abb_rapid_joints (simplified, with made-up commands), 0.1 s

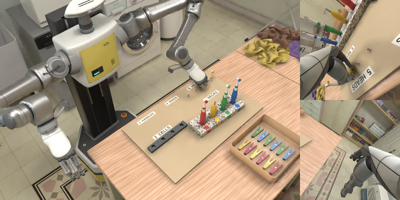R joints 47 95 -19 100 -95 82 -149, 553 -453 249, 0 0 -100, 98 -17 0, 104, tips 9 -10 133, 25 112 135, 7 113 135, -11 113 131. L joints 98 80 -122 143 33 -73 84, 526 329 31, 0 43 -90, -99 11 6, 8, tips 16 -33 133, 17 -69 134, 7 -47 79, -11 -44 70. Torso joints 620. Base. Camera 1128 -572 1076, -51 45 -73, 70 71 -6
T_ROB_R: MoveAbsJ [46.9,95.5,-19.3,100.4,-95.3,81.6,-148.5], v10, fine, tool0;
T_ROB_R: g_MoveTo 103.7;
T_ROB_R: Set_thumb [8.8,-10.0,133.1];
T_ROB_R: Set_index [24.9,112.2,134.9];
T_ROB_R: Set_middle [6.5,112.7,135.3];
T_ROB_R: Set_ring [-11.4,113.1,131.3];
T_ROB_L: MoveAbsJ [98.0,80.1,-122.0,142.7,33.3,-73.0,83.8], v10, fine, tool0;
T_ROB_L: g_MoveTo 8.3;
T_ROB_L: Set_thumb [15.8,-33.2,133.1];
T_ROB_L: Set_index [16.8,-68.6,134.1];
T_ROB_L: Set_middle [7.0,-46.8,79.3];
T_ROB_L: Set_ring [-10.6,-43.5,70.4];
Set_torso [620.3];
Set_base [0.0,0.0,0.0];

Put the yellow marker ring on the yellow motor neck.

T_ROB_L: MoveAbsJ [97.4,79.9,-122.1,142.6,32.6,-73.0,84.3], v40, fine, tool0;
T_ROB_L: g_MoveTo 16.3;
T_ROB_L: Set_thumb [14.8,-27.3,134.2];
T_ROB_L: Set_index [16.5,-73.2,135.2];
T_ROB_L: Set_middle [7.0,-46.8,80.1];
T_ROB_L: Set_ring [-10.6,-43.5,71.1];
Set_base [-0.1,0.0,0.0];
